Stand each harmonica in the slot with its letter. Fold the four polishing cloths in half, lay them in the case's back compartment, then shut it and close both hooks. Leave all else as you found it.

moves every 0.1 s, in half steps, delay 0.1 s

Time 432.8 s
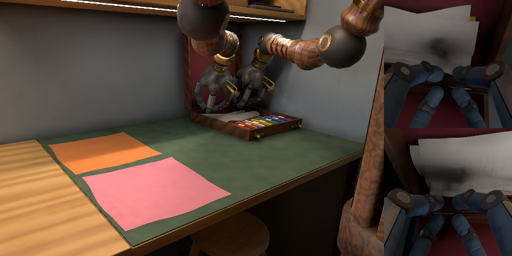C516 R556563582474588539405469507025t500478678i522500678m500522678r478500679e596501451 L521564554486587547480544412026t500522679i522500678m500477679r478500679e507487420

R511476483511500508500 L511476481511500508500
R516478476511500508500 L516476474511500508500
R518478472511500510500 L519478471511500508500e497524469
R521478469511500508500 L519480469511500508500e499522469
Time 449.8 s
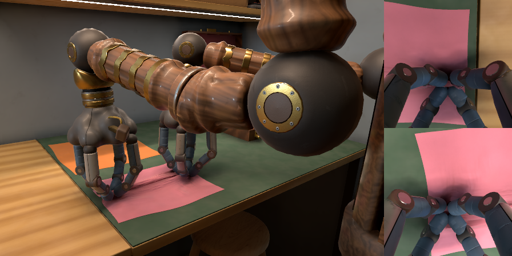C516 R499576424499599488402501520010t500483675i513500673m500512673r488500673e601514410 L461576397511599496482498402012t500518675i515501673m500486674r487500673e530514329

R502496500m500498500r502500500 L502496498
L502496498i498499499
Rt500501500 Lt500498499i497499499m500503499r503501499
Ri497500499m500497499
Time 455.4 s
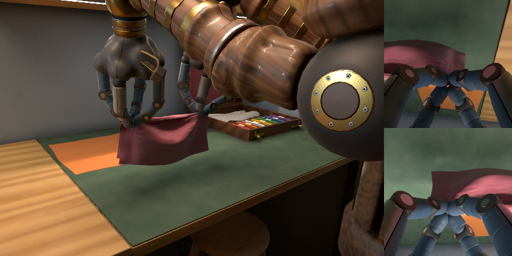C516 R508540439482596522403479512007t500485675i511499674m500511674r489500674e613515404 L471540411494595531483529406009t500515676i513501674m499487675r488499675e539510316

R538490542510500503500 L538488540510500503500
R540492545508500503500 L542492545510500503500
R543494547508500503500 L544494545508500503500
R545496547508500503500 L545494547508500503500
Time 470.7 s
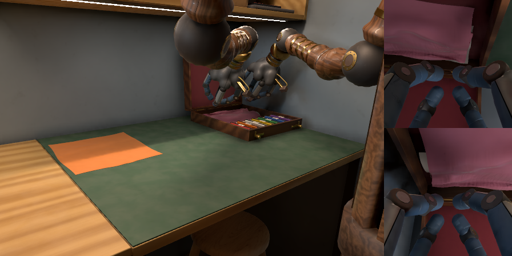C516 R563553571465579551409459502026t500477679i523500679m500522679r478500679e605510433 L528554543478578558475553419026t500523679i522500679m500477679r477500679e506499404

R523484457 L523484457
R520486463 L518486462
R514490472 L515490470
R509494481 L509494481
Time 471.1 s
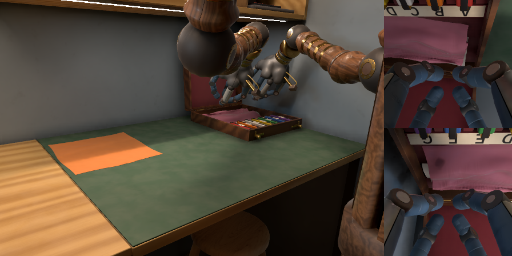C516 R568550562465578551409458502026t500477679i523500679m500522679r478500679e611513425 L533550534477578559475553419026t500523679i522500679m500477679r477500679e508503397

R503494490 L503496490
R501498494
L501498496
hold
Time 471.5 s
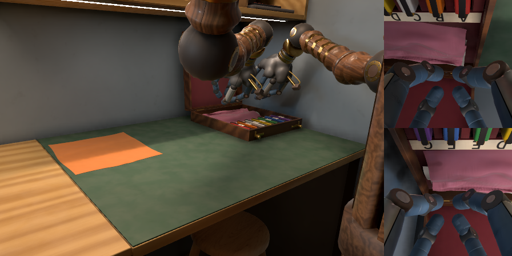C516 R570550560465579551409458502026t500477679i523500679m500522679r478500679e613514423 L534550532477578558475553419026t500523679i522500679m500477679r477500679e509504395

hold
R497498495 L497498495
R495498493 L493500493
R490498488 L490500488
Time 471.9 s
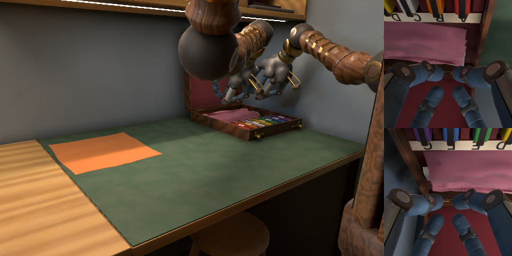C516 R569550560465579551409458502026t500477679i523500679m500522679r478500679e613514423 L534550532477578558475553419026t500523679i522500679m500477679r477500679e509504395

R484498483m500501500r499500500 L485500481i501500500
R478500474500498500500 L478500474
R471502467498498500500t500499500i501500500m500502500r498500500 L469502467498500500500t500501500i502500500m500499500r499500500
R462504458r499500500 L458504457i501500500
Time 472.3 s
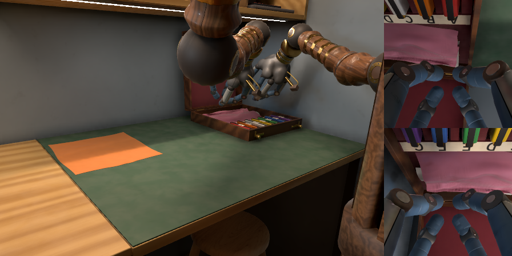C516 R566550556464579550409458501026t500477679i523500679m500523679r477500679e614514420 L531550528477578558475553419026t500523679i523500679m500477679r477500679e508506391

R453506450498500500500t500498500i502500500r498500500 L451506450498500500500t500502500i502500500m500498500r498500500
R446506445496498499500m500501500r499500500 L446508443i501500500
R444508443496498499500i502500500m500502500r498500500 L442508441498498500500t500502500i502500500m500498500r498500500
R440508442496498499500t500499500r499500500 L438508440496498499500i501500500
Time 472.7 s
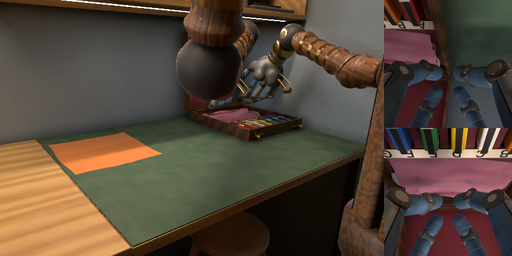C516 R556552546465580548409459502030t500475679i524500679m500524679r475500679e616515415 L520552518477579557475552418029t500525679i525500679m500476679r475500679e509511378

R438508442494498499500t500498500i502500500m500502500r498500500 L434510441494498499500t500502500i502500500m500498500r498500500
R432510441492498499500 L430512443494498497500
R428512442492498497500t500497500i503500500m500503500r497500500 L430512445493498495500t500502500i503500500m500497500r497500500
R425512446492498497500 L427512446493498495500t500502500
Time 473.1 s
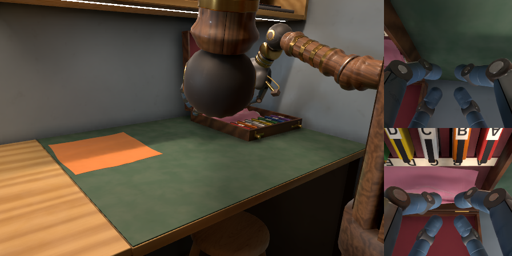C516 R542554533465582545409459502033t500473679i526500679m500526679r474500679e617515412 L506554505478581554477550416033t500527679i526500679m500474679r474500679e512514364

R425512448490498497500t500497500i503500500m500503500r497500500 L427514448492500497500t500503500i503500500m500497500r497500500
R423512448491498495500 L425514450490500497500
R419512445489498494500t500497500i503500500m500503500r497500500 L423514450489498494500t500503500i503500500m500497500r497500500
R419514447488498496500 L421514447489498492500
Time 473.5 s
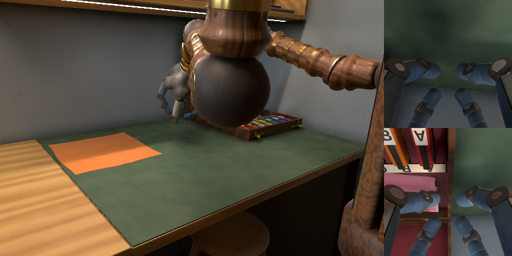C516 R526557521467586539407463504040t500470679i529500679m500529679r471500679e612515413 L490557493482585549479545413039t500530679i529500679m500471679r471500679e515515357

R421514447488498496500t500497500i503500500m500503500r497500500 L421516447489498492500t500502500i503500500m500497500r497500500
R421512447489498494500 L420514451489500494500t500502500
R422512452487498492500t500497500i503500500m500503500r497500500e440486519 L422512454489500494500t500503500i503500500m500497500r497500500
R422512454487498492500i503500500 L426512456487498492500
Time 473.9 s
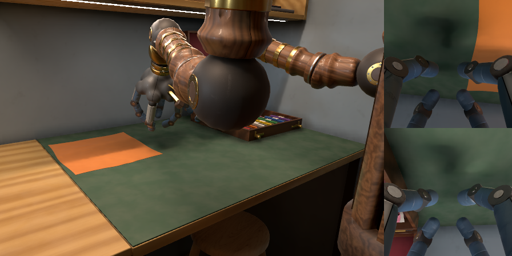C516 R508561510470590531406467506046t500467679i532500679m500532679r468500679e604513417 L472561482486590542481539410045t500532679i532500679m500468679r468500679e514516355

R424512454485498494500t500498500i504500500m500503500r497500500 L427512458485498492500t500502500i503500500m500497500r497500500
R426510456485500494500t500498500r497500500 L427512460485500492500t500502500m500497500
R425510458485500492500t500497500i503500500m500503500r496500500 L427512460485500492500t500503500i503500500m500497500r497500500
R425510458485498490500m500503500 L431512461485500490500i503500500m500497500r497500500
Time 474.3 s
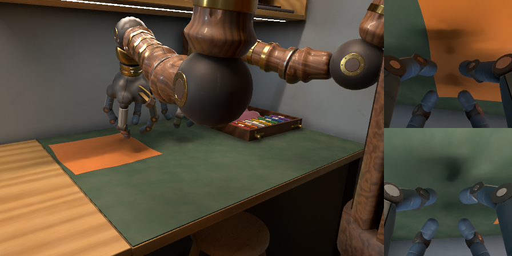C516 R490564500476595521404474509051t500464679i536500679m500535679r465500679e590509422 L455564472492594533484531406051t500535679i535500679m500465679r465500679e508515358

R425510458483498491500t500497500i503500500m500504500r497500500 L431510463485500490500t500503500i503500500m500497500r497500500
R429508461483500491500 L432508465483500489500i503500500r497500500
R433506463485500492500 L438508466483498491500e441484527
R440504467485500492500 L446506469485498492500e443484526
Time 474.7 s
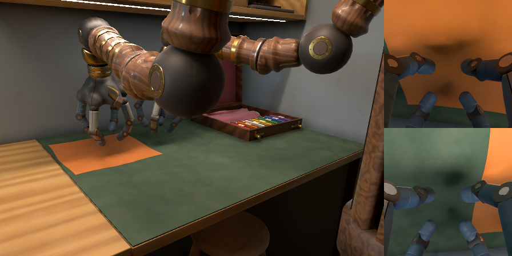C516 R474567490483598509402483511059t500461679i539500679m500539679r461500679e573501427 L440568464500598522486521403058t500539679i538500679m500462679r461500679e499513364

R446504469485500492500 L450504472485500492500m500499500
R452504472485498492500 L459502479485500492500
R457502475487498494500 L464504482485500492500
R465500480489500494500 L470504483487500492500
